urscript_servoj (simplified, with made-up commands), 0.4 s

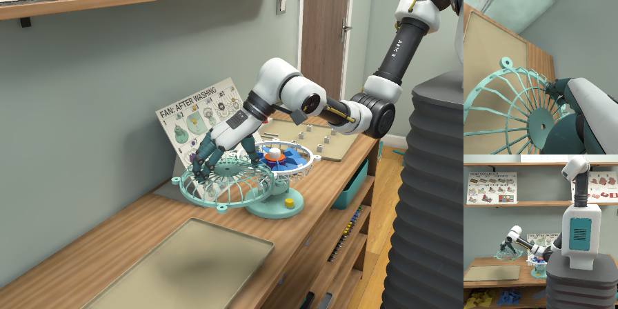R joints 24 6 93 -13 -82 6, 544 -334 219, -4 -23 -97, 97 -24 2, 96, tips 15 -20 119, 21 113 120, 4 113 122, -13 109 120, -28 104 102. Torso joints 455. Base. Camera 1101 266 627, -63 -66 -41, -72 69 -2
servoj([0.4242, 0.1081, 1.6288, -0.2301, -1.4380, 0.1131])
rq_move(0)
set_thumb([0.015, -0.020, 0.119])
set_index([0.021, 0.113, 0.120])
set_middle([0.004, 0.113, 0.122])
set_ring([-0.013, 0.109, 0.120])
set_little([-0.028, 0.104, 0.102])
set_torso([0.455])
set_base([0.000, 0.000, 0.0000])

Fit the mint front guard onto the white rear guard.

servoj([0.4315, 0.1019, 1.6800, -0.2539, -1.5059, 0.1267])
set_thumb([0.013, -0.009, 0.122])
set_index([0.021, 0.102, 0.124])
set_middle([0.004, 0.107, 0.123])
set_ring([-0.012, 0.106, 0.121])
